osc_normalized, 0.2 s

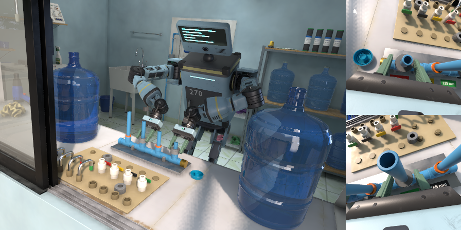R 610 -104 96, 67 -6 -74, -10 -100 0, 55. L 609 98 95, 66 -5 -75, -7 -100 1, 55. Base. Camera 1599 603 608, -84 -46 -29, -50 86 10

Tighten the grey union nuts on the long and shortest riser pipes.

[0.002, -0.005, -0.001, -0.005, -0.003, 0.566, 0.00, 0.000, -0.004, -0.001, 0.003, 0.000, 0.565, 0.00, 0.000, 0.000, 0.000]
